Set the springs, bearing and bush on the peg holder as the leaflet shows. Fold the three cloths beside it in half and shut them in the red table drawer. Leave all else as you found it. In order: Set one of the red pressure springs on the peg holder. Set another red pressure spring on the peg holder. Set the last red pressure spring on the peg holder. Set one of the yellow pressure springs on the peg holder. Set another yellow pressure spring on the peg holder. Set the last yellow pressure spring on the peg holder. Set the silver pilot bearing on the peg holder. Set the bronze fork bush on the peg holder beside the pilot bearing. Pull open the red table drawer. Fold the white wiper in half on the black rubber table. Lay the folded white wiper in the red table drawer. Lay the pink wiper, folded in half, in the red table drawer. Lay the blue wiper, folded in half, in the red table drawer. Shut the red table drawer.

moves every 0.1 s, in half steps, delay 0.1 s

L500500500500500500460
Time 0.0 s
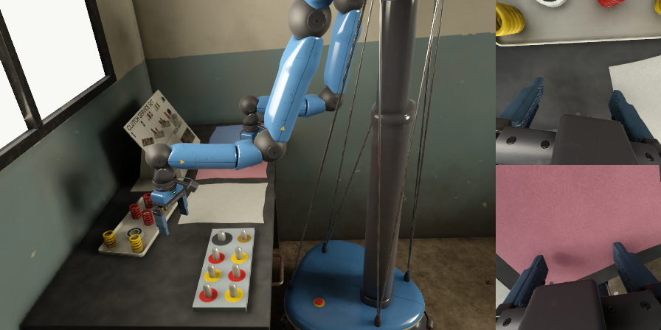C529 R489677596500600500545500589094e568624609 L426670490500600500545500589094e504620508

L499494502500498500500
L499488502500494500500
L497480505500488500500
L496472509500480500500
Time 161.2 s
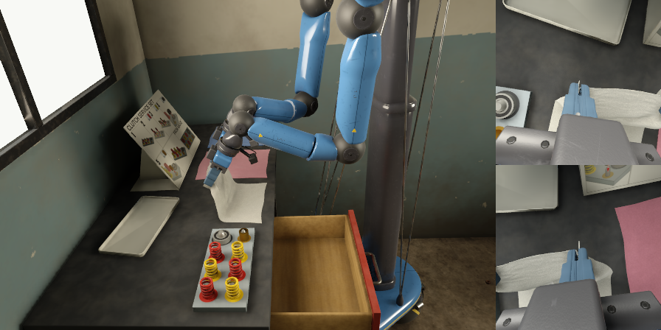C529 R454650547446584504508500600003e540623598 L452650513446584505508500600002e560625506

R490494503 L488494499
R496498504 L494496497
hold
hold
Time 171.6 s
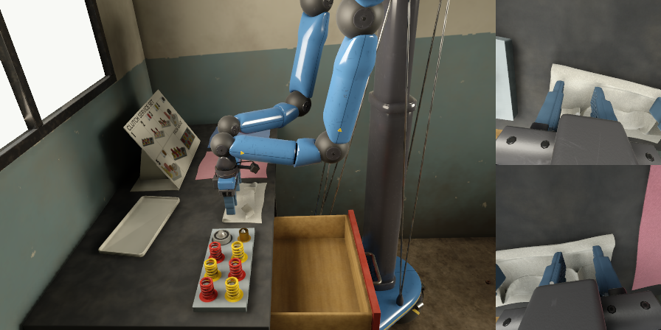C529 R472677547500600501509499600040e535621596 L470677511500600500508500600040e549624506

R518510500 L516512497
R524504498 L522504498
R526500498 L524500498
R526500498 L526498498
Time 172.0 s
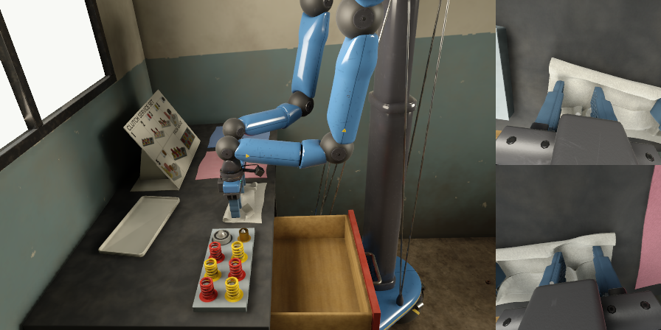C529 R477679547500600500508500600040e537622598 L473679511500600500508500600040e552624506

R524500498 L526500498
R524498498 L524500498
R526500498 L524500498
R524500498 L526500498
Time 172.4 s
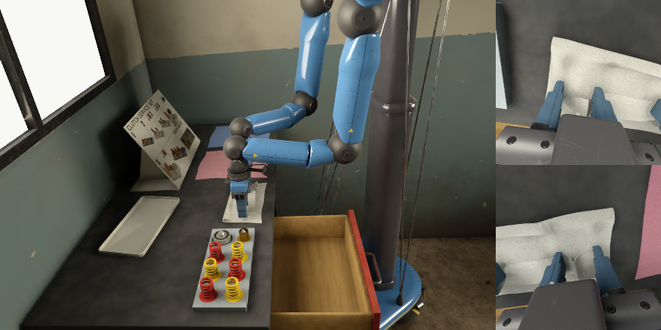C529 R482679546500600501509499600040e541623599 L479679510500600500508500600040e558625506

R524500496 L526500498
R526500496 L524498498
R526500498 L526500498
R524500498 L526500498
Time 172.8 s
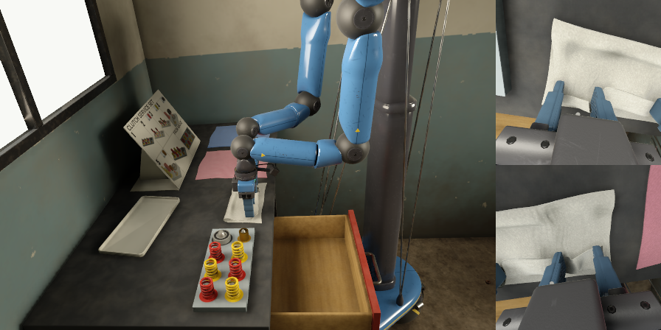C529 R488679546500600500509500600040e544624601 L485679510500600500508500600040e564625505

R524500498 L526500498
R526500498 L524500496
R526500498 L524500496
R524498498 L524498498
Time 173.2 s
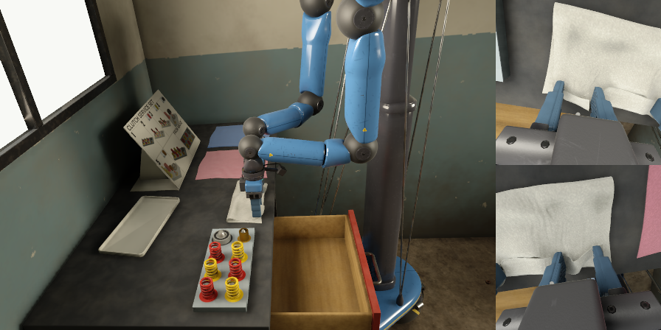C529 R493679545500600500509500600040e547624604 L490679509500600500508500600040e569625505

R524500498 L526500498
R524500498 L524500498
R522500498 L522500498
R518500498 L518500500
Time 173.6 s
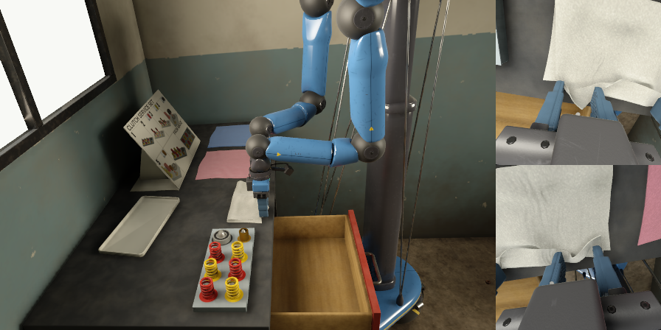C529 R499679545500600500509500600040e550625606 L496679509500600500508500600040e575625505

R512500499 L512500499
R506500501 L506500499
hold
L502500500
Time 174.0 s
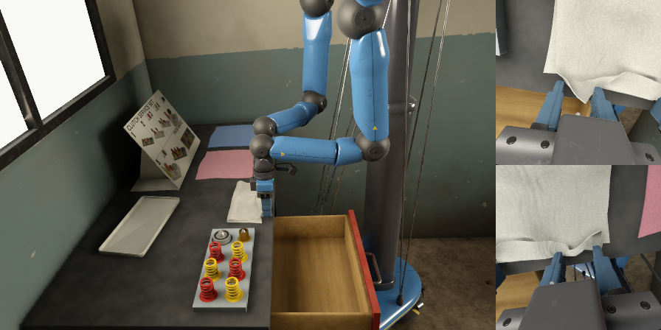C529 R501679545500600500509500600040e551625607 L498679509500600500508500600040e578624504

hold
R502498500
hold
hold
hold
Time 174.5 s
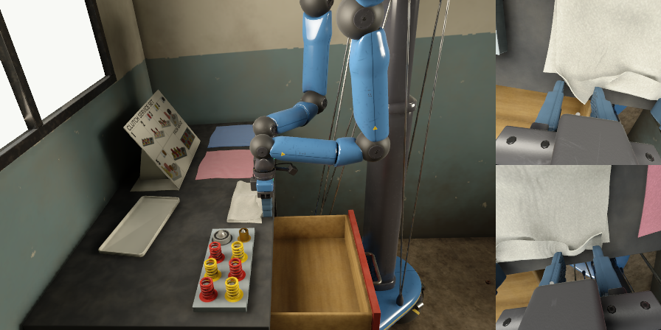C529 R501679545500600500509500600040e551625607 L498679509500600500508500600040e578624504

R500500500500500500517 L500498500500500500518
R500494500 L500492500
R500484500 L500484500
R500474498 L500474500
R500464498 L498466500
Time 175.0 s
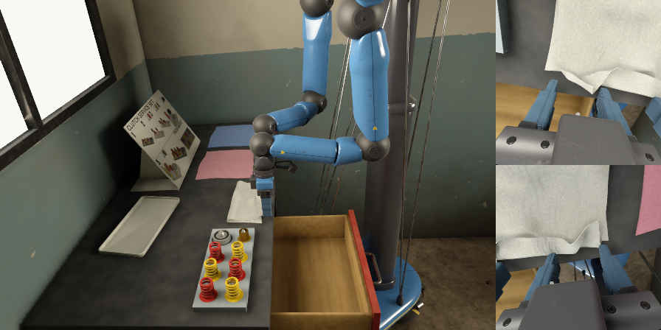C529 R501677545500600500509500600057e551625607 L498677509500600500508500600058e578624504

R496458500 L496458502
R492456501 L492456501
R484460503 L482460500
R473466506 L472466499
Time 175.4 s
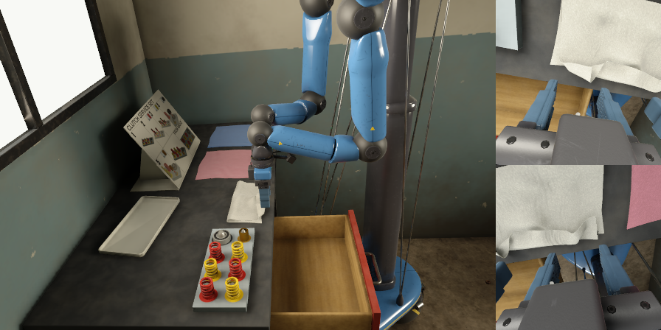C529 R500668545500600500508500600057e550625606 L497668509500600500508500600058e576625505

R463470507500500500500 L462470501
R455474508 L456476500
R453480510 L452480502
R453482508 L452482502
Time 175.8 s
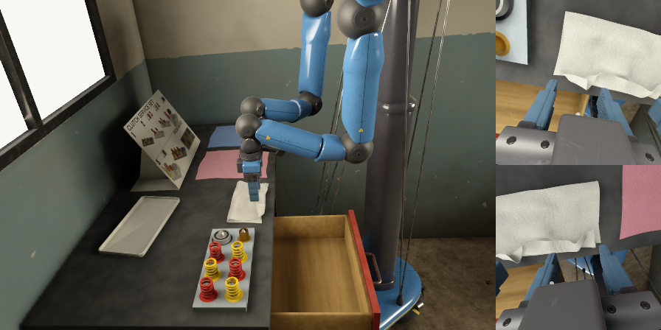C529 R491661546500600500508500600057e546624602 L488662509500600500508500600058e566625505

R453488508 L452488502
R451494508 L452494502
R449498507 L450498501
R451502508 L450502501
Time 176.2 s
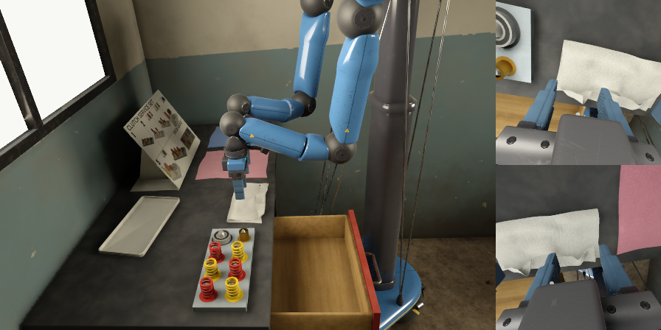C529 R481659548500600500508500600057e539623598 L477659509500600500508500600058e554625506

R457504504 L458504502
R466502503 L466502501
R476500504 L476500500
R486500503 L486500501
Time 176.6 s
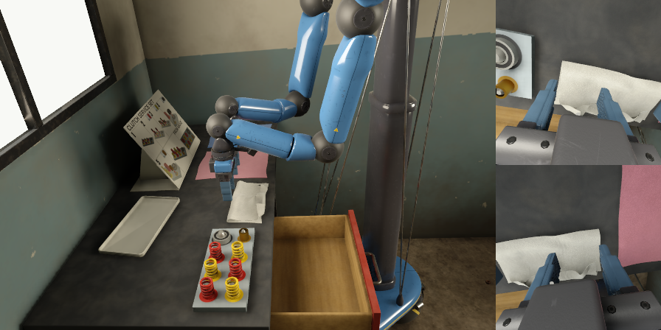C529 R472660549500600500508500600057e534621596 L468660510500600500508500600058e546623506

R494500501
hold
L500498500
hold
hold
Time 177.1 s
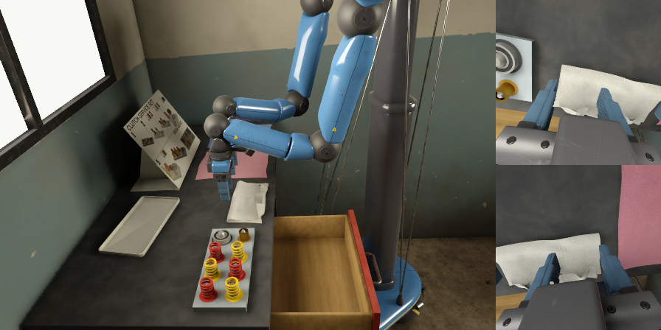C529 R470660549500600500508500600057e532621595 L467660510500600500508500600058e544623506

L500500500
R502500500500498500500 L500500500500504500497
R502500500500494500500 L502502500500508500500
R502502500500488500500 L502502498500512500500
R502504500500482500500 L502504498500518500500
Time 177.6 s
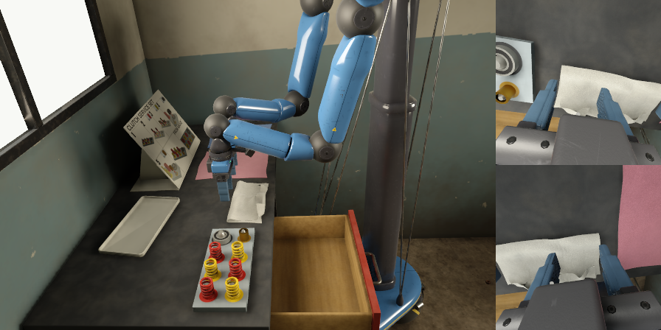C529 R470660549500600500505500600057e533621596 L467660510500600500512500599058e544623506

R504504500500476500500 L502504498500524500500
R506506501500472500500 L502506498500528500500
R506506501500470500500 L504506498500530500500
R504506500500468500500 L504506498500532500500
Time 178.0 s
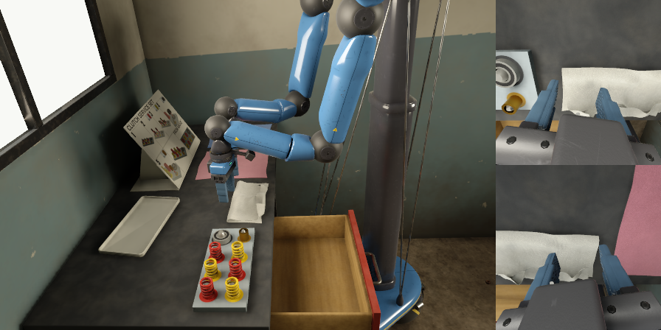C529 R471662550500600500486500599057e533621596 L467662509500600500531500595055e544623506

R504506500500468500500 L502506498500532500500
R506506503500468500500 L502508498500530500500
R506506503500468500500 L504506498500530500500
R506506501500470500500 L504506498500532500500
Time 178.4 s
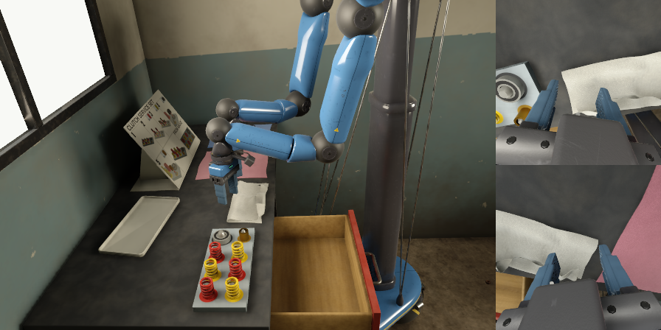C529 R472663550500600500462500592057e534621597 L468663509500600500553500585055e545623506

R506506501500470500500 L502506498500532500500
R506508503500468500500 L502506498500530500500
R504508502500468500500 L502506498500530500500
R504506500500470500500 L504506498500532500500
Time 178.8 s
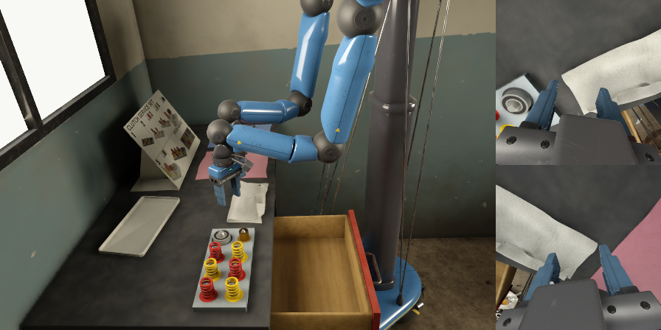C529 R474665550500600500441500581057e536622597 L469665508500600500572500570055e546623506

R504506500500470500500 L504506498500532500500
R506506501500470500500 L504506498500530500500
R506506501500468500500 L504506498500530500500
R504506500500468500500 L502506498500530500500
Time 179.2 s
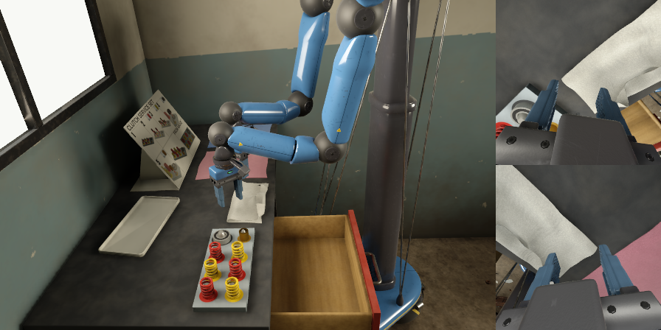C529 R475666550500600500423500564057e537622598 L469666508500600500586500551055e547624506

R504506502500470500500 L502508498500532500500
R506506503500470500500 L502508498500532500500
R506506503500470500500 L504506498500530500500
R506506501500468500500 L504506498500530500500
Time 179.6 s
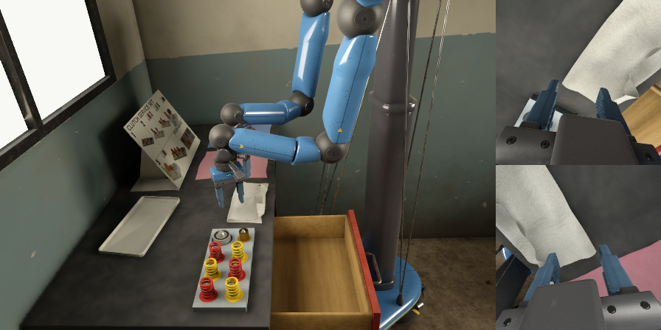C529 R476668551500600500410500544057e538622599 L470668507500600500596500528055e548624506

R504506500500468500500 L502506498500532500500
R504506500500470500500 L502506498500532500500
R504510502500470500500 L504508498500530500500
R506514503500470500500 L504514500500528500500
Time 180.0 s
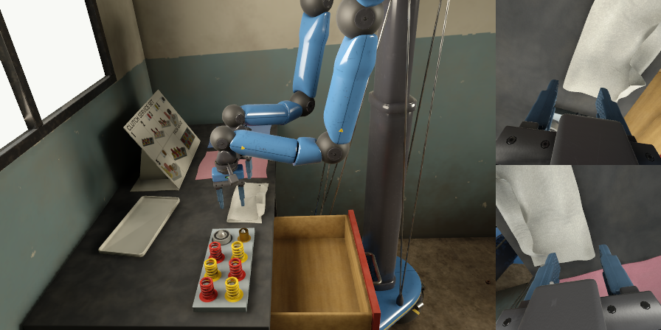C529 R477669551500600500402500521057e539623599 L471669507500600500600500504055e549624506

R504524500500478500500 L502524500500522500500
R502538498 L502538502
R502542498500498500500 L502542502
R502530498 L502530502
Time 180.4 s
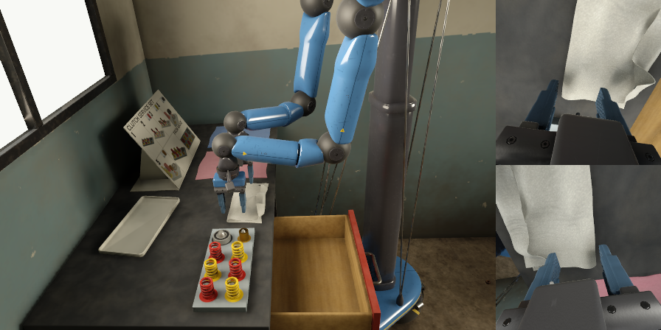C529 R477676551500600500400500508057e540623600 L471676507501600500600499492055e550624506

R500516498 L502516500
R500506500 L502506500
hold
hold
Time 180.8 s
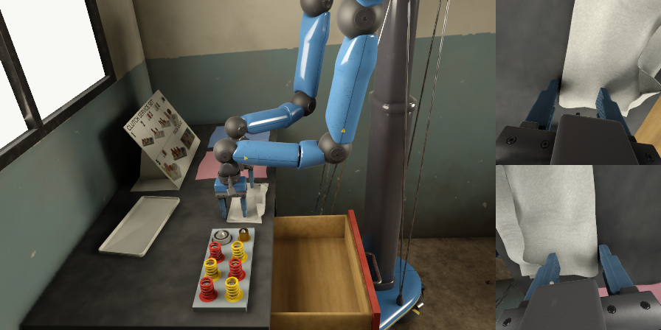C529 R477679551500600500400500508057e540623600 L471679507501600500600499492055e551624506

hold
hold
L498498500
hold
hold
L500500500
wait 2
R500502500 L500502500
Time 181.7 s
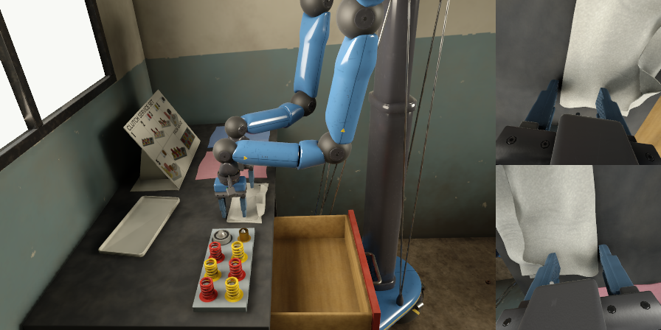C529 R477679551500600500400500508057e540623600 L471679507500600500600500492055e551624506

L500504500
R500502500 L500504500
hold
L500502500
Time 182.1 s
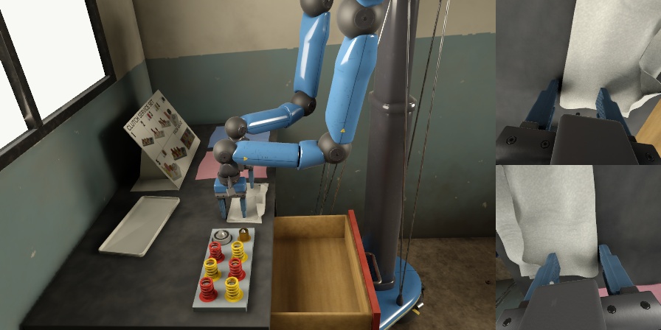C529 R477680551500600500400500508057e540623600 L471680507500600500600500492055e551624506

R502502500
L500502500
R500502500
L502502500
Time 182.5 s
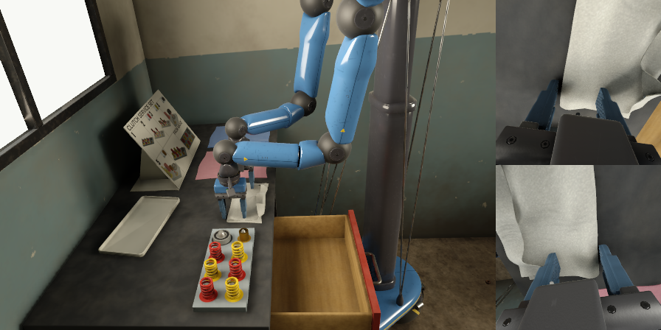C529 R478680551500600500400500508057e540623600 L471680507500600500600500492055e551624506

hold
R500502500
L500502500
hold
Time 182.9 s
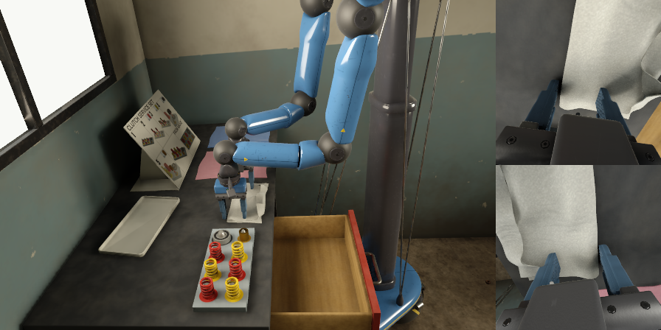C529 R477681551500600500400500508057e540623600 L471681507500600500600500492055e551624506

R500500500500500500497 L500504500
hold
hold
R500500500500500500496
hold
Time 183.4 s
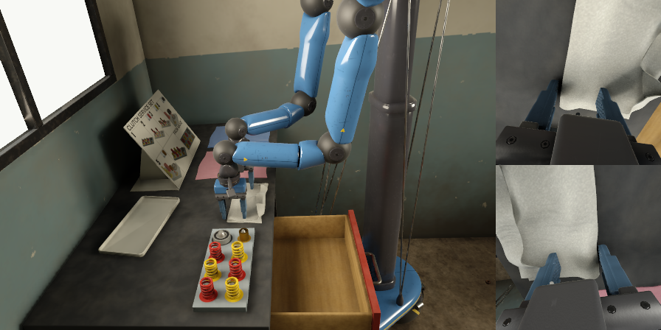C529 R477681551500600500400500508055e540623600 L471681507501600500600499492055e550624506

hold
hold
hold
R500502500
R500502500500500500503
R500502500
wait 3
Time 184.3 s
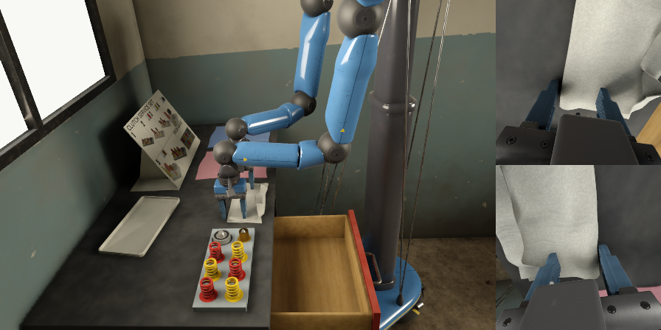C529 R477681551500600500400500508056e540623600 L471681507501600500600499492055e550624506

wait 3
R500504500500500500497 L500504500500500502497
R498502500
hold
hold
R498502500500500502497 L498504500502500500497
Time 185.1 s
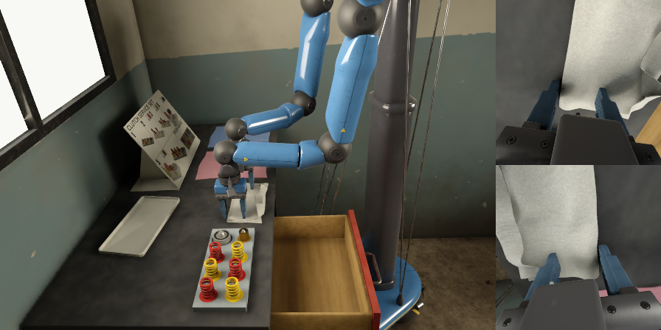C529 R477681551500600500400500508053e540623600 L471681507500600499600500492052e551624506

R498504500
R498504500500500500497 L498504502500502502497
hold
R498502500500500502497 L498504500502500502497
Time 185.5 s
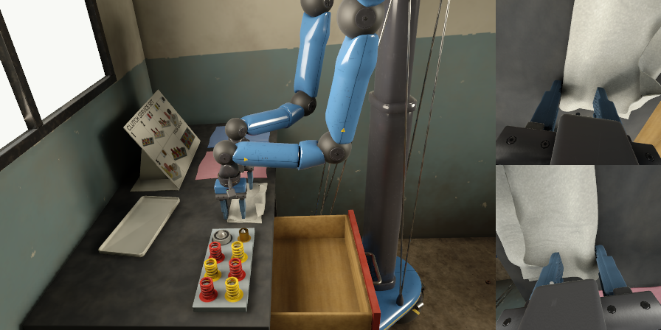C529 R478681551500600500400500508048e540623600 L471681507501600500600499491047e551624506

hold
R498504500500500500497 L498504500500500500497
hold
R498502500500500502497 L496504500500500502497
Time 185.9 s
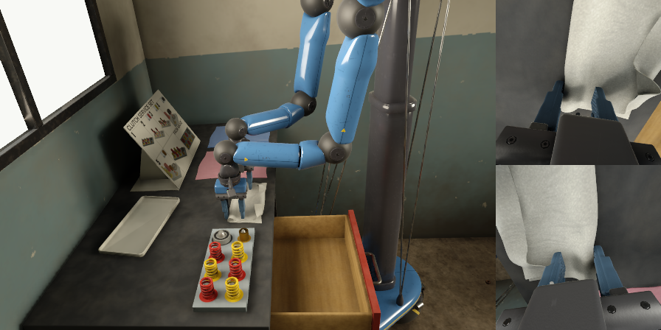C529 R478681551500600500400500508042e540623600 L471681507501600500600499491041e551624506

hold
R498504500500500500497 L498506500502500500497
L498504500
R496504500500500502497 L498504500500500502497
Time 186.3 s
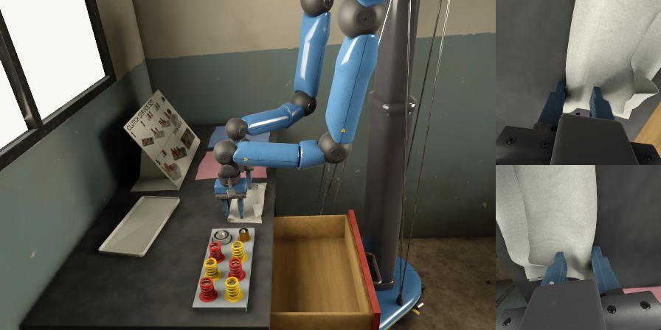C529 R478681551500600500400500508037e540623600 L471681507501600500600499491036e550624506

hold
R498504500500500500497 L498504500500500500497
hold
R496504500500500502497 L498504500500500500497
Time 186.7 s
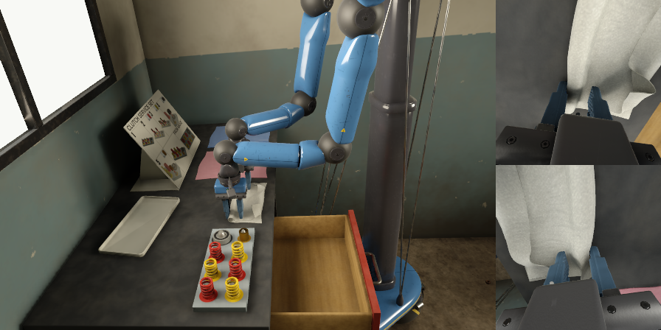C529 R478681551501600501400501508032e540623600 L471681507500600500600500491031e550624506

hold
R498504502500500502497 L500504500502500500497
hold
R498504500500500500497 L502506500500500500497
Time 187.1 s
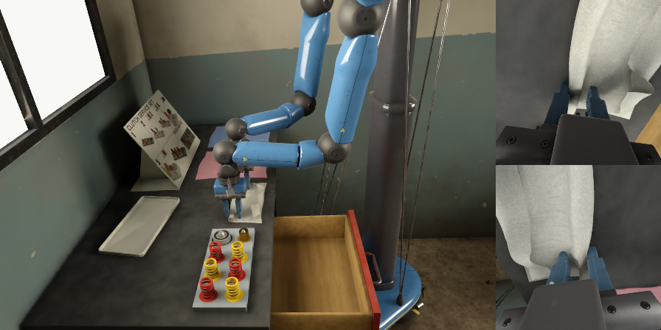C529 R477681551500600501400500508027e540623600 L471681508500600500600500491027e550624506

hold
R500504500500500500497 L502504500500500500497
hold
R500504500498500500497 L502504498500500500497
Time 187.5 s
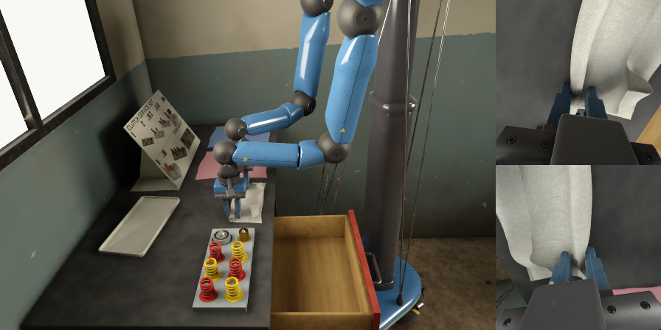C529 R477681550500600501400500509022e539623600 L471681508500600500600500491022e550624506

hold
R500506502500500500497 L502504500500500500497
L502506500
R500504500500500500497 L500506500500500498497
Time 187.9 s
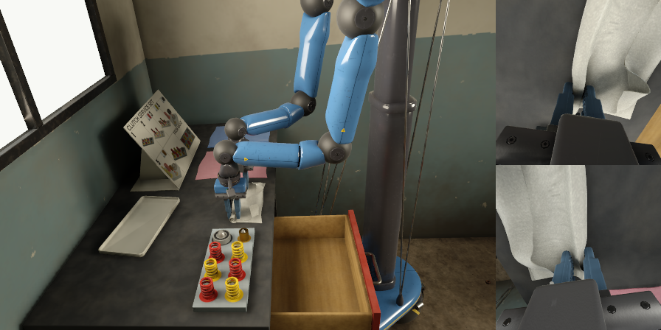C529 R477681550500600500400500508018e540623600 L471681508500600500600500491017e551624506

hold
R500504500500500500497 L498504500500500500497
hold
R500506502500500500497 L498506498502500500497
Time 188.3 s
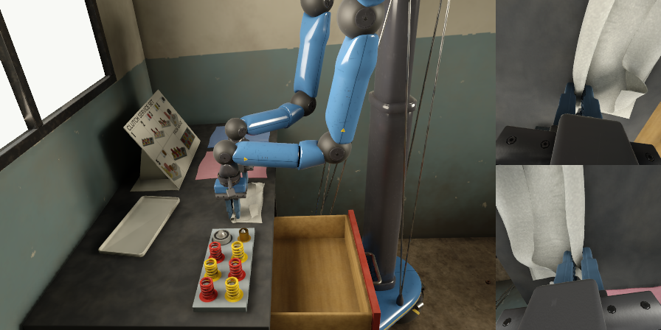C529 R477681550500600500400500508013e540623600 L471681508500600499600499491012e550624506

hold
R500504502
hold
R498504500500500500497 L498504500
R498504502500500500508
R498506502500500500508 L496504500500500502497
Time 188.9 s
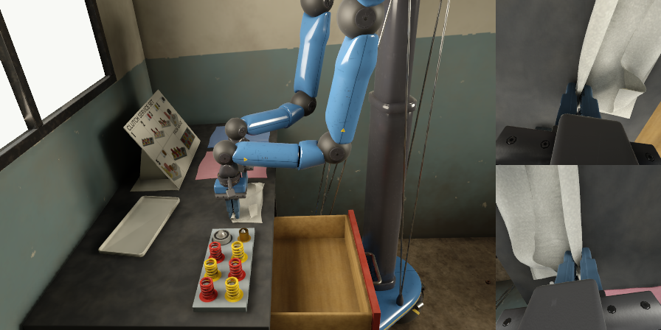C529 R477681550500600500400500508011e540623600 L471681508501600500600499491009e550624506

R496504502 L496504500500500502508
hold
L496506500
R494504501 L496506500500500500508
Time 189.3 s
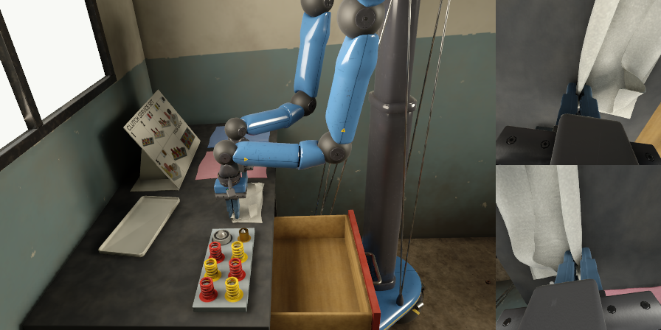C529 R477681551500600500400500508011e540623600 L471681508500600500600500491008e550624506

L494504499
R494504501
L494504499500500500508
R494506501
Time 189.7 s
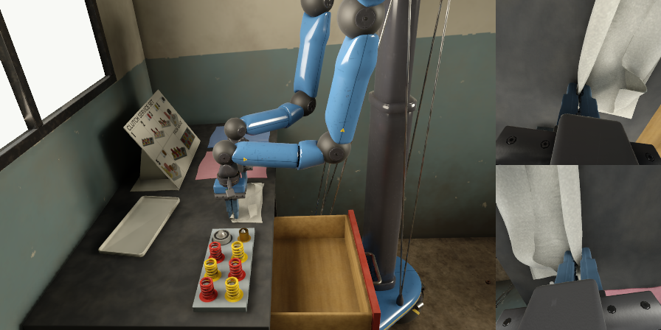C529 R477681551500600500400500508011e539623600 L470681508500600500600500491007e550624506

R494504501 L496504500500500500508
R494504501
L494506499500500502508
R494504501
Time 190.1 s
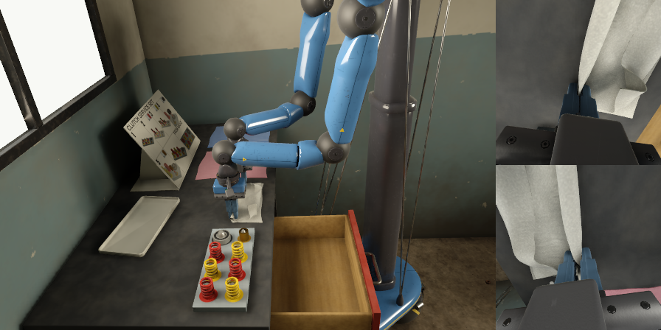C529 R476681551500600500400500508011e539623600 L470681508501600500600499491005e549624506

L494504499
R492506501
L494504499500500500508
L494504499
R494504501 L492504499
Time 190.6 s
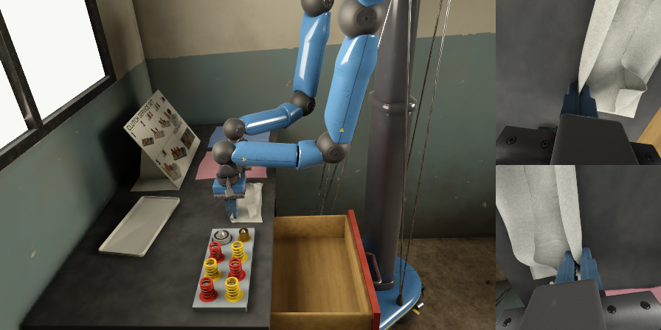C529 R476681551501600500400501508011e539623600 L470681508500600500600500491005e549624506

R492504501
L494506499
R494506501 L494506499
R494506501 L492504499
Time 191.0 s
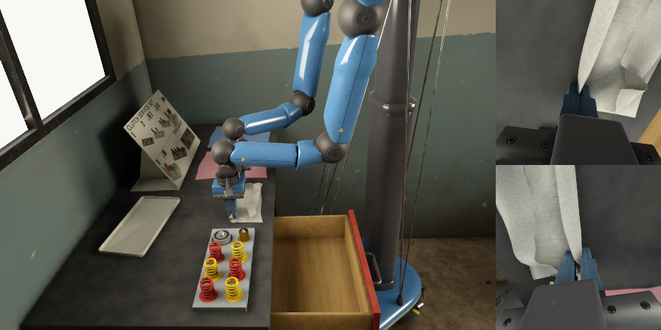C529 R475681551500600500400501508011e538623599 L469681508501600500600499491005e549624506

R492504501
hold
R492506501 L492504501
hold
